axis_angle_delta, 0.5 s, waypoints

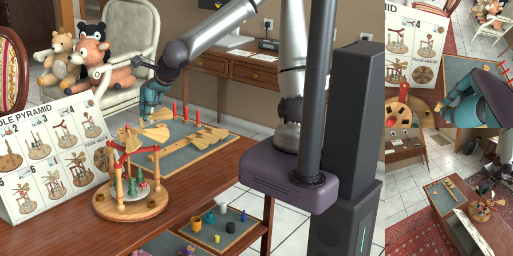R 487 199 254, 2 26 -97, 92 -38 -8, 0, tips 15 38 124, 16 55 125, 6 44 65, -10 42 57, -21 41 53. Base. Camera -508 1060 790, 62 -67 -40, -73 -68 1

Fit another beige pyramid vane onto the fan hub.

position: -2.3 5.1 2.8; rotation: 0.02 -0.37 0.93 20.2; thumb: 0.1 0.7 -0.2; index: 0.1 -0.7 -0.2; middle: 0.0 0.0 0.0; ring: 0.0 0.0 0.0; little: 0.1 -0.1 0.1
base: 0.0 0.0 0.0
